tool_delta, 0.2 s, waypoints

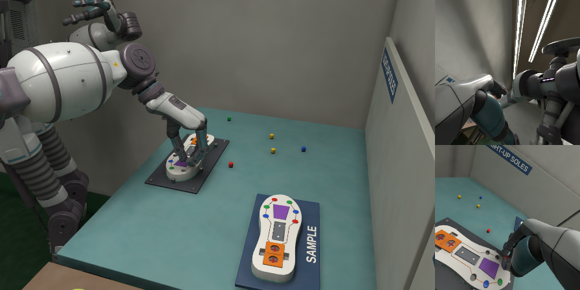R -67 459 782, 2 100 -1, 95 -2 -30, 2, tips 21 46 153, 33 69 154, 9 67 154. L -438 180 1163, -78 -1 -63, -52 57 64, 119, tips 21 13 152, 30 -130 154, 6 -130 154. Base. Camera 525, 1 48 88, 100 -1 0

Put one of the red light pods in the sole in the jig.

R488490509500499499498t501503499i500498499m500499500 L500500499500500499500
